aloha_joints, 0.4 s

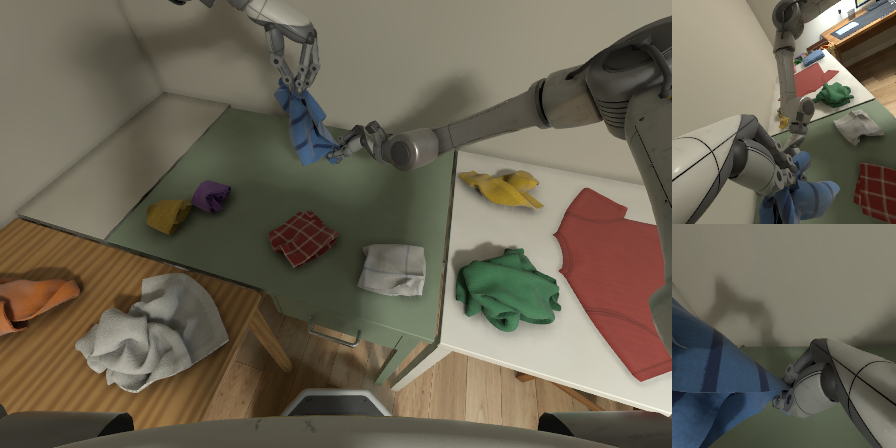R joints 88 41 -121 81 -56 -17 -125, 723 9 898, 5 81 -58, 99 -9 -4, 0, tips 18 45 134, 25 54 136, 7 51 136, -11 51 131. L joints 111 49 -121 73 -11 55 103, 679 75 1102, -3 -1 -100, -5 100 -1, 0, tips 17 -44 135, 25 -53 135, 10 -58 136, -11 -52 131. Torso joints 704. Base. Head 0 53. Camera 132 0 1393, 59 0 -81, 0 -100 0
[1.930, 0.853, -2.107, 1.270, -0.197, 0.959, 1.790, 0.00, 0.017, -0.044, 0.135, 0.025, -0.053, 0.135, 0.010, -0.058, 0.136, -0.011, -0.052, 0.131, 1.543, 0.715, -2.113, 1.412, -0.976, -0.293, -2.185, 0.00, 0.018, 0.045, 0.134, 0.025, 0.054, 0.136, 0.007, 0.051, 0.136, -0.011, 0.051, 0.131, 0.704, 0.000, 0.000, 0.000, 0.000, 0.930]

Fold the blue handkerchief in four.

[1.901, 0.889, -2.128, 1.324, -0.187, 0.876, 1.863, 0.00, 0.022, -0.084, 0.113, 0.019, -0.030, 0.124, 0.006, -0.043, 0.129, -0.011, -0.051, 0.131, 1.595, 0.851, -2.033, 1.438, -1.113, 0.032, -2.180, 0.00, 0.023, 0.084, 0.113, 0.018, 0.031, 0.124, 0.005, 0.040, 0.129, -0.011, 0.051, 0.131, 0.704, 0.000, 0.000, 0.000, 0.001, 0.931]
